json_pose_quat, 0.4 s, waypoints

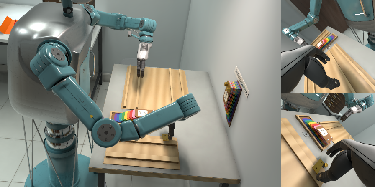R 507 -199 48, 0 0 -100, -26 97 0, 65, tips 15 7 125, 21 86 126, 4 87 125. L 375 166 98, 0 0 -100, -1 100 0, 65, tips 15 -7 124, 21 -86 125, 4 -86 125. Base. Camera 390 -1080 808, 0 83 -56, 100 5 7
{"right": {"position": [0.507, -0.199, 0.048], "rotation": [0.000, -0.130, 0.991, 0.000], "gripper": 0.065, "thumb": [0.015, 0.007, 0.125], "index": [0.021, 0.086, 0.126], "middle": [0.004, 0.087, 0.125]}, "left": {"position": [0.375, 0.166, 0.098], "rotation": [0.000, -0.004, 1.000, 0.000], "gripper": 0.065, "thumb": [0.015, -0.007, 0.124], "index": [0.021, -0.086, 0.125], "middle": [0.004, -0.086, 0.125]}, "base": [0.000, 0.000, 0.000]}

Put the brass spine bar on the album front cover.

{"right": {"position": [0.503, -0.190, 0.037], "rotation": [-0.003, -0.031, 0.992, -0.126], "gripper": 0.059, "thumb": [0.015, 0.009, 0.125], "index": [0.021, 0.084, 0.126], "middle": [0.004, 0.085, 0.125]}, "left": {"thumb": [0.015, -0.006, 0.125], "index": [0.021, -0.087, 0.125]}}
